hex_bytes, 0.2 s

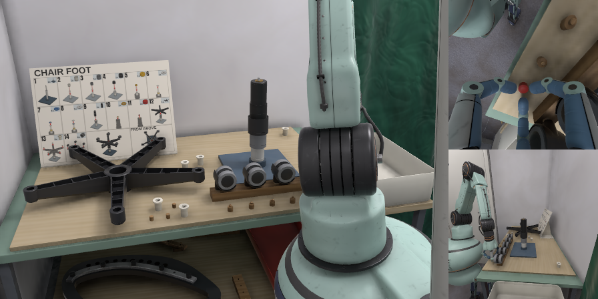R 275 556 975, 0 100 -1, -21 1 98, 24, tips 0 -20 132, 17 10 133, -17 10 133. Base. Camera 581, -1 40 92, 100 2 0

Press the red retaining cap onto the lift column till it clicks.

801801852800800800D47800800800800800800800800800800800800
